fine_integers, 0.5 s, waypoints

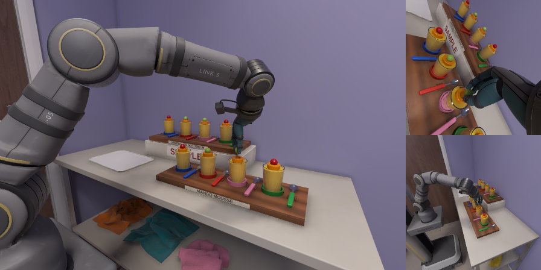R 506 -216 128, 0 0 -100, 87 50 0, 12, tips 13 26 105, 20 51 105, 5 51 105. Base. Camera -1 -400 283, 84 50 -21, 52 -86 0
50559,-21568,12834,15772,27167,23,1226,1333,2582,10450,2010,5083,10524,533,5053,10470,0,0,0

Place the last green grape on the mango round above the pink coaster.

50835,-21501,11243,15767,27168,22,0,1290,3195,10238,1983,4750,10435,524,4798,10376,4,9,0
